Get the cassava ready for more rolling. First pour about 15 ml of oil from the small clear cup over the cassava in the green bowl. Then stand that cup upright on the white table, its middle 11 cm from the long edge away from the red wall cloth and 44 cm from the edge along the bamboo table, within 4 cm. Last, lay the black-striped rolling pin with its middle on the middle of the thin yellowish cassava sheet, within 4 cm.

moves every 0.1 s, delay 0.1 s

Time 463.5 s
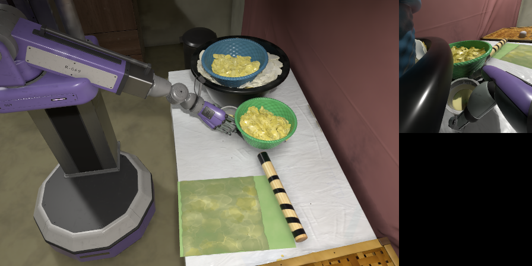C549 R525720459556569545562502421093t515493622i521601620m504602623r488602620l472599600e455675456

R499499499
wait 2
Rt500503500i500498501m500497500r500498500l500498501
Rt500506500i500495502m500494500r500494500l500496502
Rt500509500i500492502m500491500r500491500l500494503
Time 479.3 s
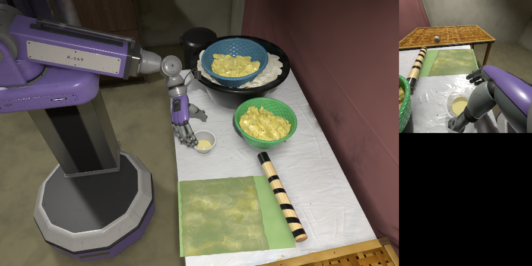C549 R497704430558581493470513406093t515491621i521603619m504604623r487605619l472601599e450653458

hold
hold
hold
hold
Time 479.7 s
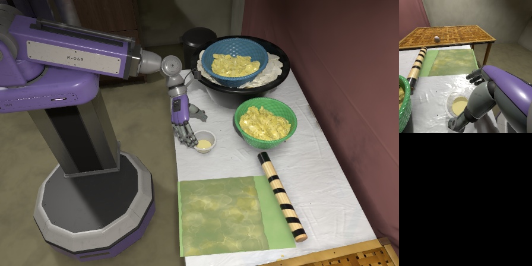C549 R497704430558581493470513406093t515491621i521603619m504604623r487605619l472601599e450653458

hold
hold
hold
hold
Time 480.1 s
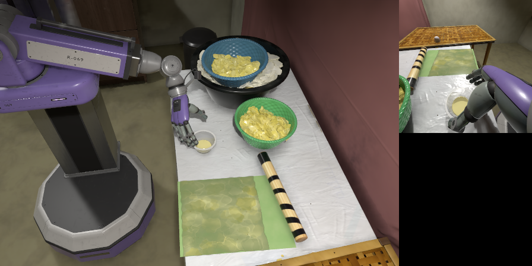C549 R497704430558581493470513406093t515491621i521603619m504604623r487605619l472601599e450653458

hold
hold
hold
hold
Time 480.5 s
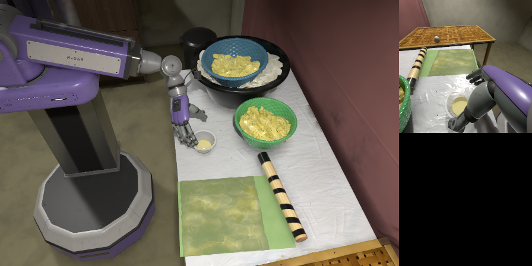C549 R497704430558581493470513406093t515491621i521603619m504604623r487605619l472601599e450653458

hold
hold
hold
hold
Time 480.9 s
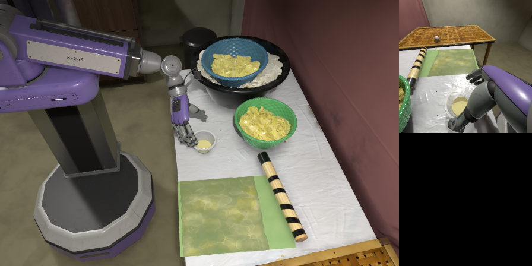C549 R497704430558581493470513406093t515491621i521603619m504604623r487605619l472601599e450653458

hold
hold
hold
hold
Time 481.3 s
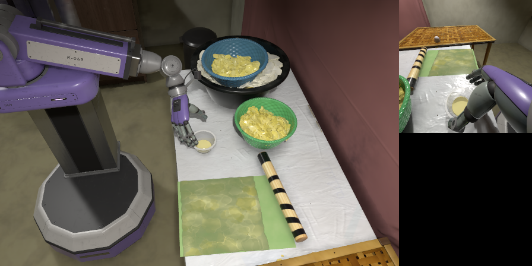C549 R497704430558581493470513406093t515491621i521603619m504604623r487605619l472601599e450653458

hold
hold
hold
hold
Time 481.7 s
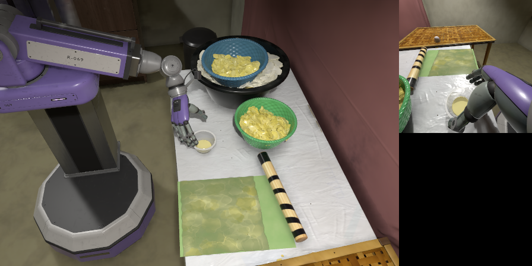C549 R497704430558581493470513406093t515491621i521603619m504604623r487605619l472601599e450653458

hold
hold
hold
hold
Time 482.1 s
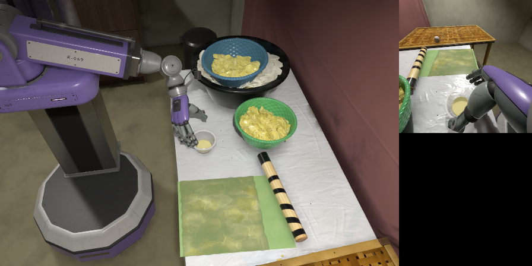C549 R497704430558581493470513406093t515491621i521603619m504604623r487605619l472601599e450653458

hold
hold
hold
hold
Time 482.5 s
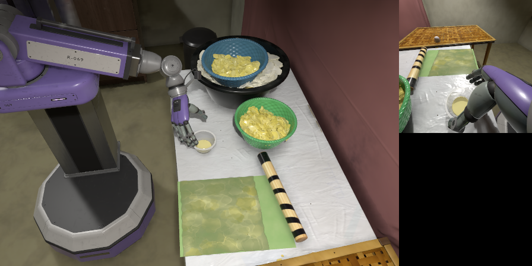C549 R497704430558581493470513406093t515491621i521603619m504604623r487605619l472601599e450653458

hold
hold
hold
hold
